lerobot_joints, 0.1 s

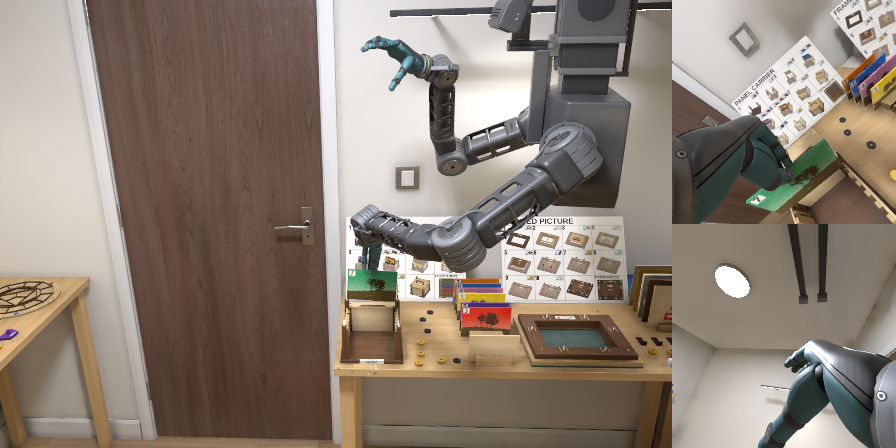R joints 61 7 -34 119 19 -56 50, 503 92 834, 53 77 -34, 48 6 88, 96, tips 15 -12 123, 21 106 124, 4 106 125, -13 107 122. L joints 52 31 -70 83 83 -55 -49, 537 44 235, 7 -1 -100, -7 100 -1, 1, tips 16 -39 124, 21 -55 125, 4 -54 125, -13 -53 121. Torso joints 655. Base. Camera 241 1653 992, 23 -91 -35, -97 -24 -3
{"right_j1.pos": 60.8, "right_j2.pos": 7.1, "right_j3.pos": -34.0, "right_j4.pos": 119.2, "right_j5.pos": 19.1, "right_j6.pos": -56.2, "right_j7.pos": 50.2, "right_grip.pos": 100, "right_thumb_x.pos": 15.0, "right_thumb_y.pos": -12.1, "right_thumb_z.pos": 123.1, "right_index_x.pos": 21.1, "right_index_y.pos": 105.7, "right_index_z.pos": 124.2, "right_middle_x.pos": 4.0, "right_middle_y.pos": 106.3, "right_middle_z.pos": 125.3, "right_ring_x.pos": -12.5, "right_ring_y.pos": 106.7, "right_ring_z.pos": 121.6, "left_j1.pos": 52.1, "left_j2.pos": 31.0, "left_j3.pos": -69.8, "left_j4.pos": 83.1, "left_j5.pos": 83.1, "left_j6.pos": -54.7, "left_j7.pos": -48.6, "left_grip.pos": 1, "left_thumb_x.pos": 15.5, "left_thumb_y.pos": -38.9, "left_thumb_z.pos": 124.5, "left_index_x.pos": 20.6, "left_index_y.pos": -55.3, "left_index_z.pos": 125.3, "left_middle_x.pos": 4.0, "left_middle_y.pos": -54.3, "left_middle_z.pos": 125.3, "left_ring_x.pos": -12.9, "left_ring_y.pos": -53.1, "left_ring_z.pos": 121.2, "t1.pos": 654.5, "forward.pos": 0.0, "left.pos": 0.0, "turn_left.pos": 0.0}

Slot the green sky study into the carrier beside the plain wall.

{"right_j1.pos": 60.8, "right_j2.pos": 7.0, "right_j3.pos": -34.0, "right_j4.pos": 119.1, "right_j5.pos": 19.1, "right_j6.pos": -56.1, "right_j7.pos": 50.2, "right_grip.pos": 100, "right_thumb_x.pos": 14.9, "right_thumb_y.pos": -12.0, "right_thumb_z.pos": 123.1, "right_index_x.pos": 21.1, "right_index_y.pos": 105.6, "right_index_z.pos": 124.3, "right_middle_x.pos": 3.9, "right_middle_y.pos": 106.3, "right_middle_z.pos": 125.3, "right_ring_x.pos": -12.6, "right_ring_y.pos": 106.7, "right_ring_z.pos": 121.6, "left_j1.pos": 50.6, "left_j2.pos": 29.9, "left_j3.pos": -70.0, "left_j4.pos": 80.5, "left_j5.pos": 82.7, "left_j6.pos": -53.2, "left_j7.pos": -50.7, "left_grip.pos": 0, "left_thumb_x.pos": 16.2, "left_thumb_y.pos": -43.0, "left_thumb_z.pos": 123.4, "left_index_x.pos": 21.0, "left_index_y.pos": -52.9, "left_index_z.pos": 125.0, "left_middle_x.pos": 4.2, "left_middle_y.pos": -53.6, "left_middle_z.pos": 125.2, "left_ring_x.pos": -12.3, "left_ring_y.pos": -53.1, "left_ring_z.pos": 121.6, "t1.pos": 654.6, "forward.pos": -0.1, "left.pos": 0.0, "turn_left.pos": 0.0}
